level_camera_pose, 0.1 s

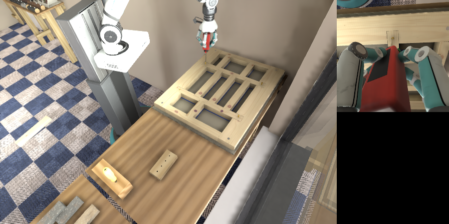R 167 694 1105, -2 100 -3, 99 2 -11, 39, tips 0 -30 147, 23 -5 145, 10 23 145, -20 19 146, -28 -13 147. Base. Camera 900, -9 77 63, 99 11 0
R542673526498600497599502489039t500500500i500500500m500500500r500500500l500500500 B500500500

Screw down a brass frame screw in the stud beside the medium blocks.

R541675526498600497599502489024t500527486i473510482m490473484r514474483l534509480
